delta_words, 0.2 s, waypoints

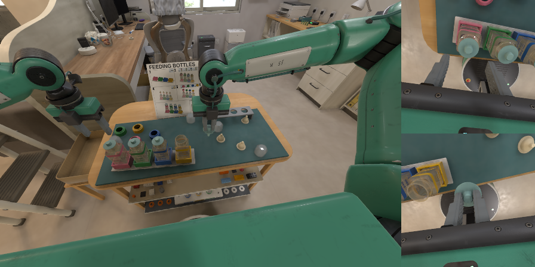R 31 357 334, 0 100 0, 100 -1 10, 17. L -348 342 296, 0 100 0, 99 0 11, 60. Base. Camera 1279, 0 76 64, 100 0 0

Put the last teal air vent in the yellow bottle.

R left 59 up 3 near 6 tipaway 0 close 4 L right 0 B500500500
